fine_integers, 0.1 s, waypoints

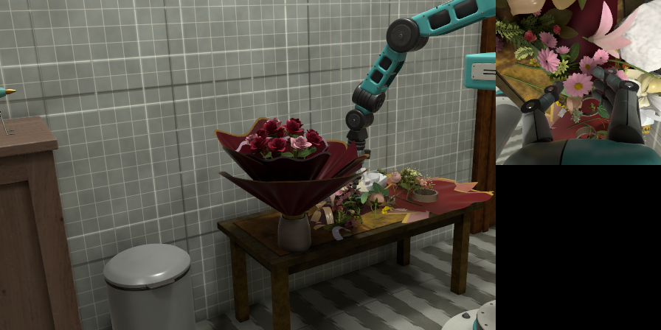R 541 207 105, 13 5 -99, 95 -29 11, 42, tips 0 -28 122, 19 26 123, 0 28 124, -19 26 123. Camera -714 1235 604, 86 -43 -25, -46 -89 -6
54137,20723,10535,24809,18483,2088,4183,0,-2845,12186,1935,2582,12316,0,2819,12356,-1934,2606,12318

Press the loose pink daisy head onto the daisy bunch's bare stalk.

54118,20701,10390,24855,18424,1886,3845,0,-2729,12178,1935,2510,12337,0,2629,12349,-1935,2449,12338
